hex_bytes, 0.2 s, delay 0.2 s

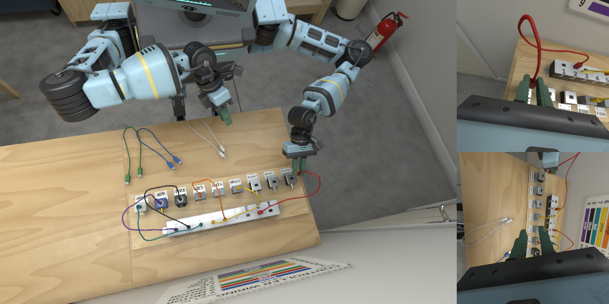R 51 686 352, 39 84 -37, 44 -52 -73, 24. L 330 850 228, 11 67 -74, -99 -2 -17, 15. Base. Camera 1847, 8 94 33, 100 -9 0

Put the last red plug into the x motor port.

89862B90E92F8294ABC8B7AB7F784B80580D7F8FFF800800800
